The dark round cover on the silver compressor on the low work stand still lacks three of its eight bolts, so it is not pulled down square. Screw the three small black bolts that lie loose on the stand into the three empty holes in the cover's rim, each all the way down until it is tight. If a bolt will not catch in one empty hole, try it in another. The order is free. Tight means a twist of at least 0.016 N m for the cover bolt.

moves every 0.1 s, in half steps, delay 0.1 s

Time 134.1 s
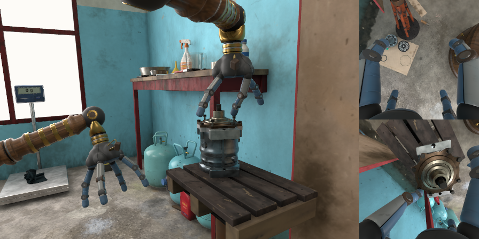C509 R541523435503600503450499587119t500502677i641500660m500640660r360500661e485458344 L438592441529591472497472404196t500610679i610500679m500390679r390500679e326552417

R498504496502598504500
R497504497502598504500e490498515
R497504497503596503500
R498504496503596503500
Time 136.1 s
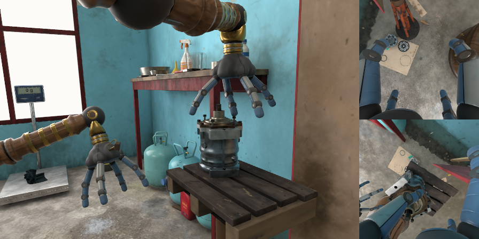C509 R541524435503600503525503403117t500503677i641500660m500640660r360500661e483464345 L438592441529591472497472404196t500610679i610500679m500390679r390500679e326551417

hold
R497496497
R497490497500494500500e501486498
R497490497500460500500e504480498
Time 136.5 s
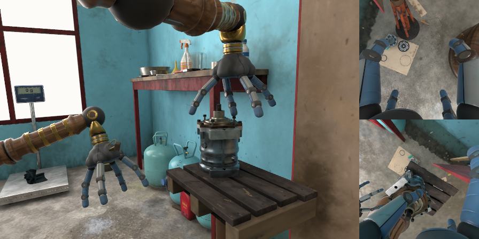C509 R540523435503600503525502403119t500501678i641500660m500640660r360500661e483464345 L438592441529591472497472404196t500610679i610500679m500390679r390500679e326551417

R501492496498424499500e499482502
R498496496497408497500e496488505
R497498497498404496500
R498498499498404499500
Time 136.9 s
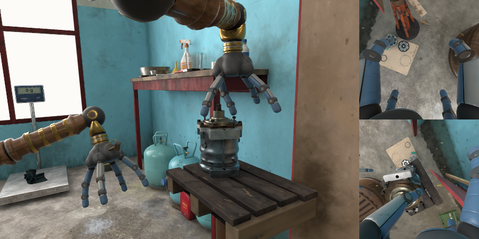C509 R541522435503600503573500432120t500500678i641500660m500640660r360500661e484461344 L438592441529591472497472404196t500610679i610500679m500390679r390500679e326552417

R500498497497406497500
R497496497498406496500
R498498496497404497500
R500498497497404497500e495482509
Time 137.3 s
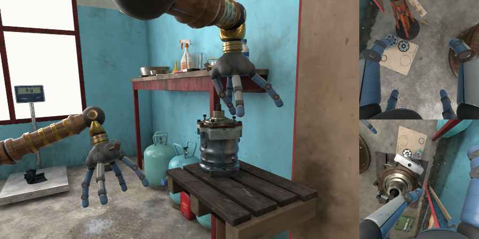C509 R541522435503600503599498490121t500500678i641500660m500640660r360500661e484461344 L438592441529591472497472404196t500610679i610500679m500390679r390500679e326552417

R497498497497406497500
R498498496497406497500
R498498496498406499500
R498498496498406496500
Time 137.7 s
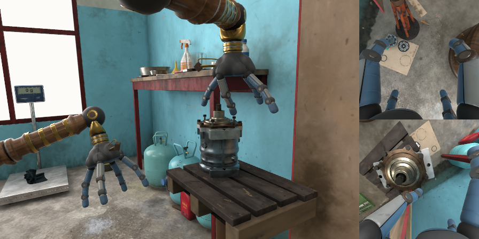C509 R541522435502600502581497559121t500500678i641500660m500640660r360500661e485459344 L438592441529591472497472404196t500610679i610500679m500390679r390500679e326552417

R500498497498406496500
R500498497497406497500
R497496497497404497500e496486507
R498498496497404497500
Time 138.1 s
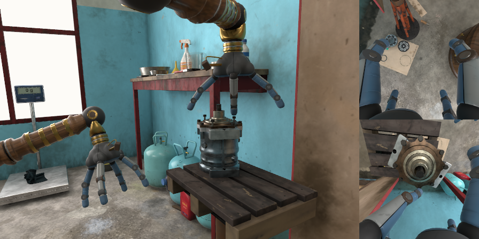C509 R541522435503600502511497599121t500500678i641500660m500640660r360500661e485458344 L438592441529591472497472404196t500610679i610500679m500390679r390500679e326552417

R501498496498406496500
R497498497498406496500
R498498496497406497500
R497498497497406497500
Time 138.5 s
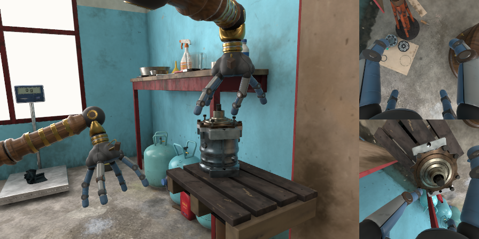C509 R541523435503600503442500581121t500500678i641500660m500640660r360500661e486457343 L438592441529591472497472404196t500610679i610500679m500390679r390500679e326552417

R497498497498406496500e502490504
R500498497498406496500
R500496497498404496500
R497498497497404497500
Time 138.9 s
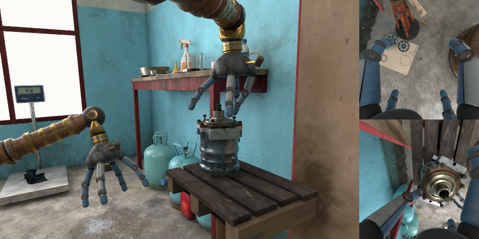C509 R541522435504600503402503522121t500500678i641500660m500640660r360500661e486456342 L438592441529591472497472404196t500610679i610500679m500390679r390500679e326552417

R498498496497406497500
R498502499498432499500e496492505
R498510499500470500500 Le502498504
R500508497502520501500
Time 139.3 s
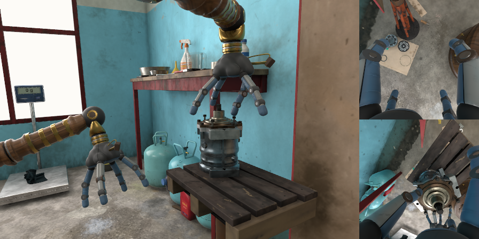C509 R541523435503600503407504464120t500501678i641500660m500640660r360500661e487455342 L438593440529591472497472404196t500610679i610500679m500390679r390500679e326553417

R498504496503566503500
R498504496503590503500
R498504496503598503500
R497504495503598503500
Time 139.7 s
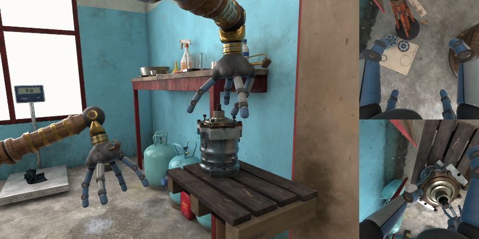C509 R541523435503600503401503512119t500502678i641500660m500640660r360500661e486455342 L438592441529591472497472404196t500610679i610500679m500390679r390500679e326551417

R498504496502596504500
R497504497502596504500
R495504496503598503500e495502509
R498504496503598503500
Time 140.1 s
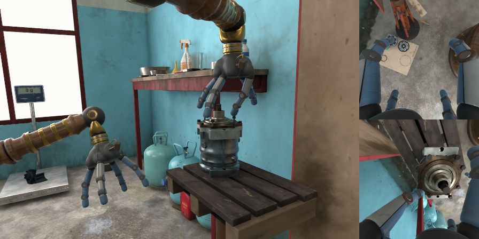C509 R541524436503600503435500576119t500502677i641500660m500640660r360500661e485456343 L438592441529591472497472404196t500610679i610500679m500390679r390500679e326551417

R498504496502596504500
R497504497503596505500
R497504497503596503500
R498504496503596503500
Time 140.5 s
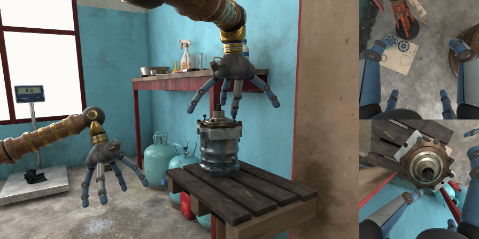C509 R541524435503600503502497600118t500502677i641500660m500640660r360500661e485457344 L438592441529591472497472404196t500610679i610500679m500390679r390500679e326551417

R498504496503596503500e497502503
R498504496503598503500
R498504496502598504500
R498504496503596505500
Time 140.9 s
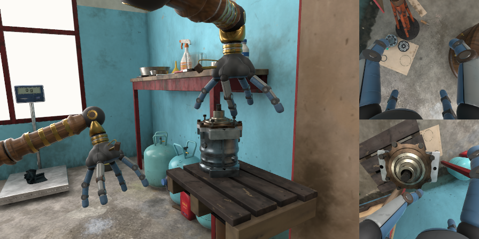C509 R541524435503600503569496572118t500503677i641500660m500640660r360500661e485458344 L438592441529591472497472404196t500610679i610500679m500390679r390500679e326552417

R498504496503596503500
R498504496503596503500
R498502496503596503500e497500503
R498502496503596503500
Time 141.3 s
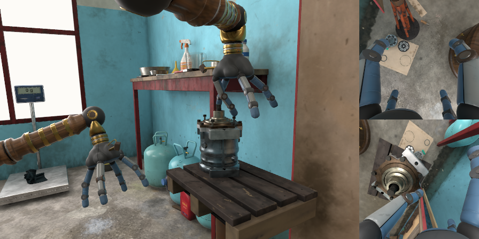C509 R541524435502600503600497508117t500504677i641500660m500640660r360500661e484459344 L438592441529591472497472404196t500610679i610500679m500390679r390500679e326552417

R498502496503598503500
R498502496505598504500
R498502496505596504500
R498504496503596503500
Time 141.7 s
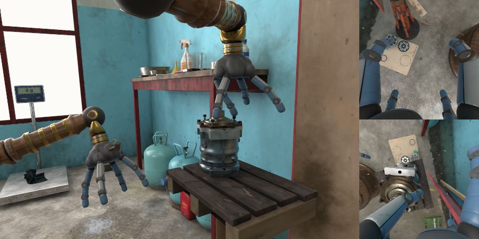C509 R541524435503600504579500439118t500503677i641500660m500640660r360500661e485460344 L438592441529591472497472404196t500610679i610500679m500390679r390500679e326551417

R495504496502596504500e495500506
R495502496502584504500
R498502496502548501500
hold
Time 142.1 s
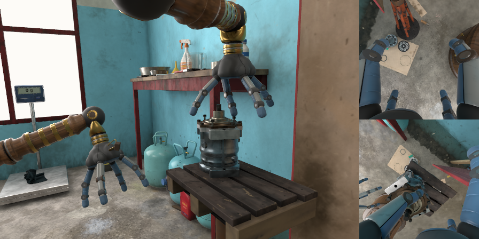C509 R541524435502600503531503405117t500503677i641500660m500640660r360500661e484461344 L438592441529591472497472404196t500610679i610500679m500390679r390500679e326552417

R498502496500502500500
hold
R498500496
R498494496
R498490496500488500500
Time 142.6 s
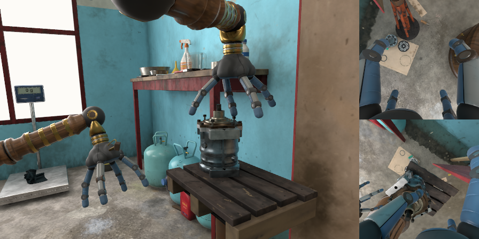C509 R541524435503600503525503403118t500503677i641500660m500640660r360500661e484461344 L438592441529591472497472404196t500610679i610500679m500390679r390500679e326552417

R497490497498452499500
R497494497498420496500e500488506
R500498497498406496500
R501498496498404499500
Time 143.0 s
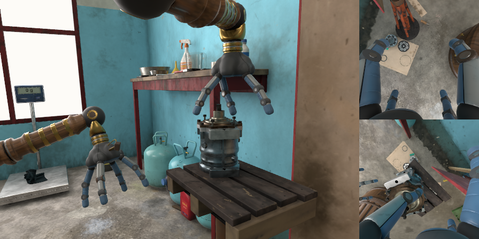C509 R540523436503600503555501417121t500500678i641500660m500640660r360500661e485460343 L438592441529591472497472404196t500610679i610500679m500390679r390500679e326552417

R498496496498406499500
R497496497498406496500
R498498496498404496500e498486509
R500498497497404497500 Le503500500
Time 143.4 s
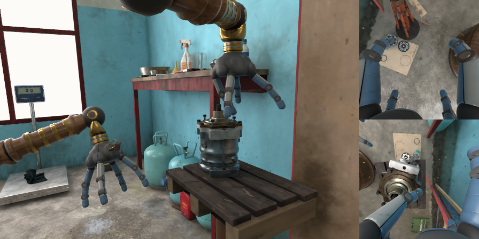C509 R541523435503600504597498475121t500500678i641500660m500640660r360500661e485459343 L438592441529591472497472404196t500610679i610500679m500390679r390500679e326551417

R500496497497406497500
R497500497497406497500
R498498496498406496500
R498498496498406496500e499490507
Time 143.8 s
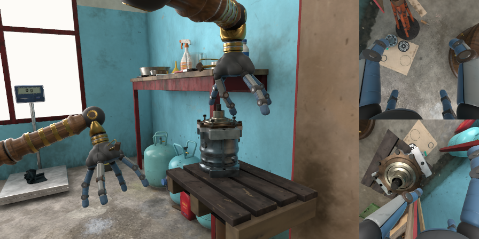C509 R541523435502600503588497547121t500500678i641500660m500640660r360500661e485458344 L438592441529591472497472404196t500610679i610500679m500390679r390500679e326552417

R498498496497406497500
R498496499497406497500
R497498497497404497500
R498498496498404496500
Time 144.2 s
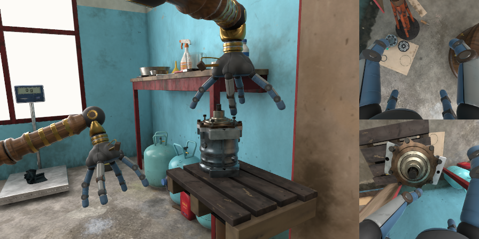C509 R541523435502600503535497594121t500500678i641500660m500640660r360500661e485456344 L438592441529591472497472404196t500610679i610500679m500390679r390500679e326551417

R498498496498406496500
R500498497497406497500e494490508
R498498499497406497500 Le504500501
R500496497498406496500
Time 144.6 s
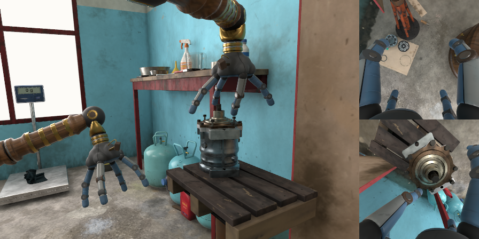C509 R541523435503600502463499593121t500500678i641500660m500640660r360500661e486456343 L438592440529592472497472404196t500610679i610500679m500390679r390500679e326552417

R497496497498406496500
R498500496497406497500
R497498497497404497500
R497498497498404496500
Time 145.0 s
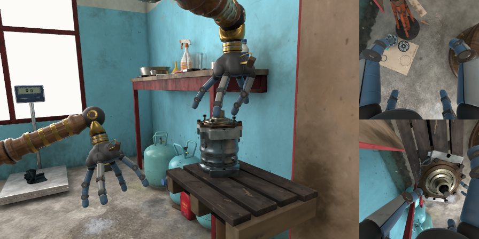C509 R541523435503600503415501552121t500500678i641500660m500640660r360500661e486455343 L438592441529591472497472404196t500610679i610500679m500390679r390500679e326551417

R498498496498406496500
R500498497497408497500e495492506
R500504497498438499500 Le503500503
R500508497
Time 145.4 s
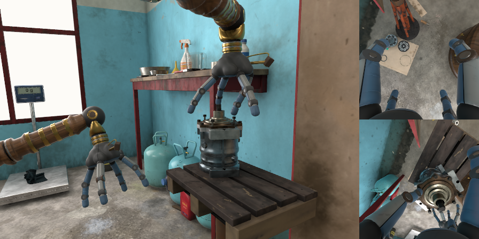C509 R541523435503600503404504473121t500500678i641500660m500640660r360500661e487454342 L438592441529592472497472404196t500610679i610500679m500390679r390500679e326552417

R498508496502530501500
R498506496503574503500
R498504496503594503500
R497504497503598503500
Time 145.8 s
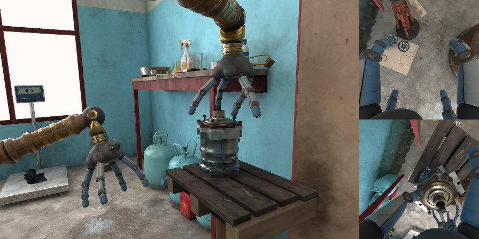C509 R541524435503600503401504489119t500501678i641500660m500640660r360500661e487454342 L438592441529591472497472404196t500610679i610500679m500390679r390500679e326551417

R497504497503598503500e490518512
R497504497502598504500
R497504497503596505500
R497504497503596503500
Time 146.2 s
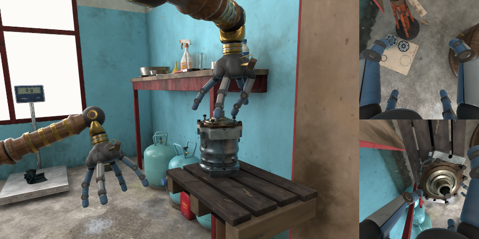C509 R541524435504600503414502551119t500502677i641500660m500640660r360500661e485457343 L438592441529591472497472404196t500610679i610500679m500390679r390500679e326551417

R498504496503598503500
R498504496503598503500
R498504496502596504500
R498504496502596504500e489500509
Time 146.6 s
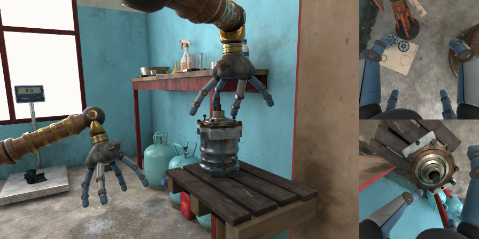C509 R541524435503600503479498598119t500502677i641500660m500640660r360500661e485458344 L438592441529591472497472404196t500610679i610500679m500390679r390500679e326551417

R497504497503598503500
R497504497503598503500
R498504496503596503500
R498504496503596503500
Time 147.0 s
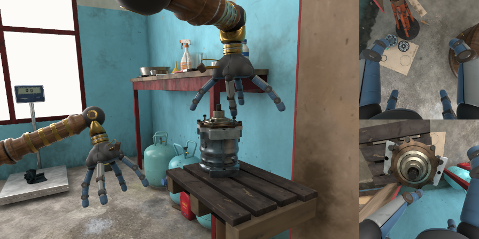C509 R541524435503600502550497587118t500503677i641500660m500640660r360500661e484459345 L438592441529591472497472404196t500610679i610500679m500390679r390500679e326551417

R498502496505596504500e499500504
R498504496505596504500
R498504496503598503500
R497502497502598504500
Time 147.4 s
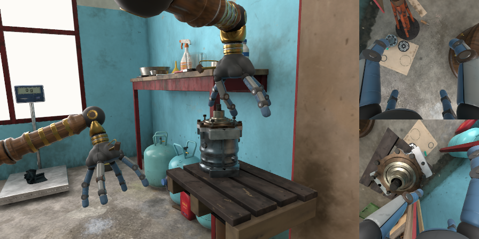C509 R541524435503600503595497531118t500503677i641500660m500640660r360500661e484460344 L438592441529591472497472404196t500610679i610500679m500390679r390500679e326551417

R497502497502596504500
R497502497503596503500
R498502496503596503500e497506500
R498502496503596503500
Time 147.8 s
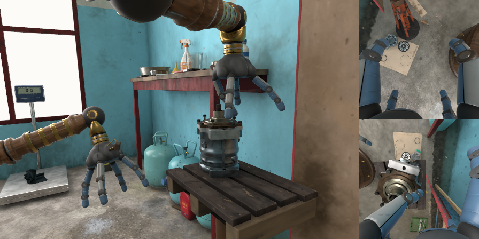C509 R541524435502600503591499459117t500503677i641500660m500640660r360500661e483462345 L438592441529591472497472404196t500610679i610500679m500390679r390500679e326551417

R498502496503596503500
R497502497503596503500
R498502496503578503500
R497502497502540501500
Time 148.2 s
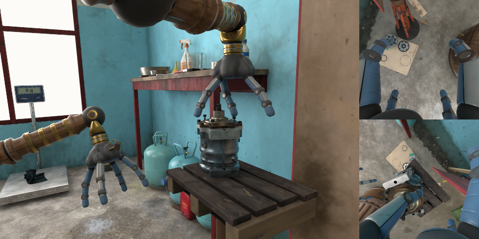C509 R541524435503600503541502409118t500503677i641500660m500640660r360500661e483463345 L438592441529591472497472404196t500610679i610500679m500390679r390500679e326552417

hold
hold
hold
R498496496
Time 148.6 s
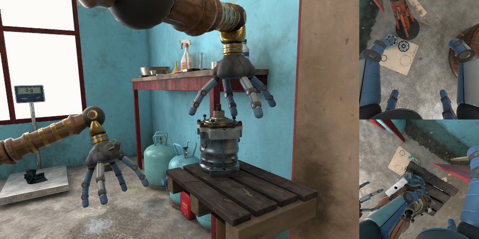C509 R541524435503600503524503403118t500503677i641500660m500640660r360500661e483464345 L438592441529591472497472404196t500610679i610500679m500390679r390500679e326552417

R498490496500494500500e501486498
R498490496500460500500e504480498
R500492497498424499500e497482503
R497496497498406496500e500488506
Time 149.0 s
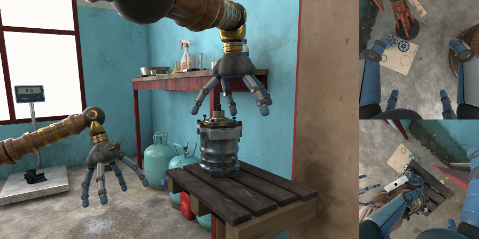C509 R541523435502600503544502410120t500500678i641500660m500640660r360500661e484462344 L438592441529591472497472404196t500610679i610500679m500390679r390500679e326552417

R497496497498404496500
R500498497497406497500
R500498497498406499500
R497498497498404499500
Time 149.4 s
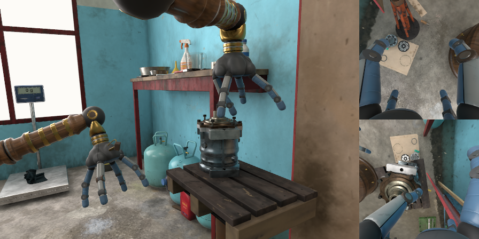C509 R541523435502600503593499463121t500500678i641500660m500640660r360500661e484460344 L438592441529591472497472404196t500610679i610500679m500390679r390500679e326551417

R498498496497404497500
R498498496498406496500
R498498496498406496500e500490506
R498498496497406497500
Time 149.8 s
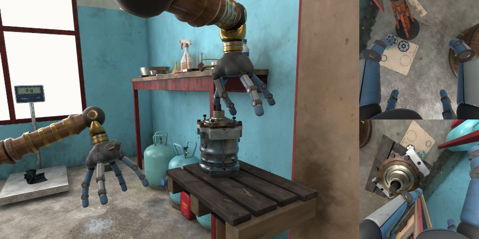C509 R541523435502600503594497535121t500500678i641500660m500640660r360500661e485460344 L438592441529591472497472404196t500610679i610500679m500390679r390500679e326551417

R500496497497406497500
R498498499498406496500
R498498496498404496500
R498498496497404497500e495488506
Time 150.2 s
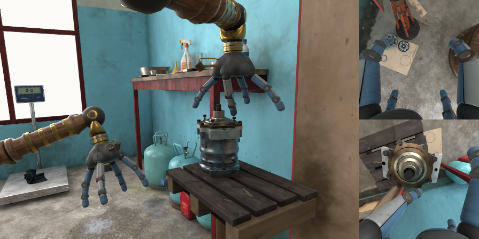C509 R541523435503600503546496589121t500500678i641500660m500640660r360500661e485458344 L438592441529591472497472404196t500610679i610500679m500390679r390500679e326551417

R500498497497406497500
R500496497498406496500
R497498497498406496500
R498498496497406497500
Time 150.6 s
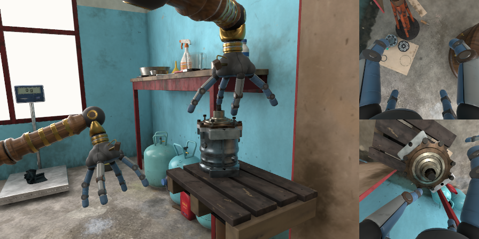C509 R541523435503600503484498599121t500500678i641500660m500640660r360500661e485457343 L438592441529591472497472404196t500610679i610500679m500390679r390500679e326551417

R497498497497406497500e495490509
R497498497498406496500
R498498496498404496500
R500498497497404497500
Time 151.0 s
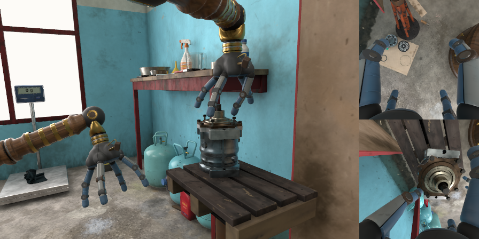C509 R541523435503600503422501563121t500500678i641500660m500640660r360500661e486456343 L438592441529591472497472404196t500610679i610500679m500390679r390500679e326551417

R498498499497406497500
R497496497498406496500e502492501
R498498496498406496500
R500502497500430497500
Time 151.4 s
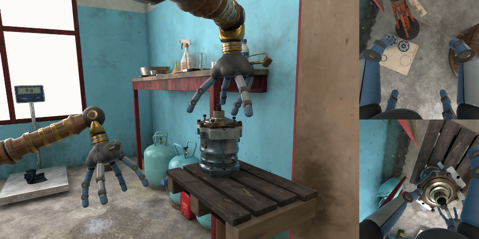C509 R541523435504600503401504485121t500500678i641500660m500640660r360500661e486456342 L438592441529591472497472404196t500610679i610500679m500390679r390500679e326551417

R497510497500470500500
R498510496502520501500
R498506496503566503500e493516512
R498506496503592503500
